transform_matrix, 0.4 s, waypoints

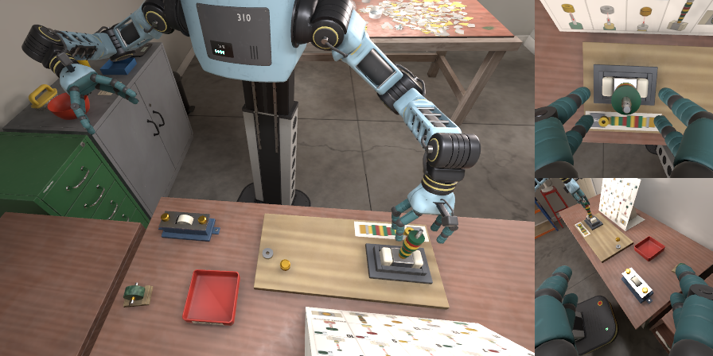R 389 -235 384, 24 80 -55, 92 -37 -12, 112, tips 19 -66 131, 19 66 131, -19 66 131, -19 -66 131. L 375 543 182, 23 6 -97, 25 -97 0, 75, tips 19 46 131, 19 -45 131, -19 -45 131, -19 45 131. Base. Camera 784 346 775, -59 -26 -76, -34 94 -6
right matrix: 0.304 0.921 0.243 0.389 0.480 -0.368 0.796 -0.235 0.823 -0.125 -0.554 0.384; gripper: 0.112; thumb: 0.019 -0.066 0.131; index: 0.019 0.066 0.131; middle: -0.019 0.066 0.131; ring: -0.019 -0.066 0.131
left matrix: 0.940 0.253 0.230 0.375 0.245 -0.968 0.062 0.543 0.238 -0.001 -0.971 0.182; gripper: 0.075; thumb: 0.019 0.046 0.131; index: 0.019 -0.045 0.131; middle: -0.019 -0.045 0.131; ring: -0.019 0.045 0.131
base: 0.000 0.000 0.000

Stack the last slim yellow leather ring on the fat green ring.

right matrix: 0.303 0.921 0.244 0.388 0.480 -0.369 0.796 -0.236 0.823 -0.124 -0.554 0.384
left matrix: 0.817 0.401 0.414 0.299 0.356 -0.916 0.185 0.567 0.454 -0.004 -0.891 0.117; gripper: 0.078; thumb: 0.019 0.047 0.131; index: 0.019 -0.047 0.131; middle: -0.019 -0.047 0.132; ring: -0.019 0.047 0.131
